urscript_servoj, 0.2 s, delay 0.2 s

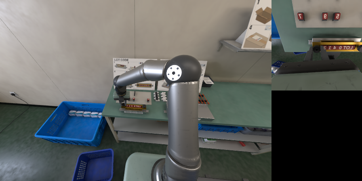R joints -5 31 42 107 -26 52 -127, 432 294 81, 0 0 -100, 10 -99 0, 25. Torso joints 457. Camera 14 158 652, 71 7 -70, 9 -100 0
servoj([-0.0815, 0.5418, 0.7255, 1.8615, -0.4509, 0.9059, -2.2219])
rq_move(198)
set_torso([0.457])

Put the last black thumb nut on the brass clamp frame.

servoj([-0.2185, 0.4951, 0.5401, 1.8610, -0.3267, 0.8723, -1.5371])
rq_move(252)
